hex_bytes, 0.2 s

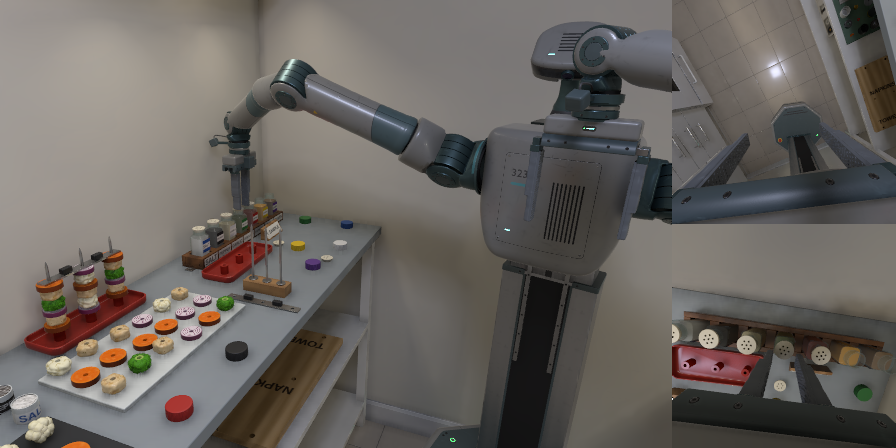R -296 437 1452, 0 100 0, 35 0 94, 40. L 392 234 719, 1 100 0, -80 0 60, 128. Base. Camera 563, 1 32 95, 100 -2 0

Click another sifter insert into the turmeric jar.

5FA81B8E57FD7FA8019807F97E6800800800800000800800800
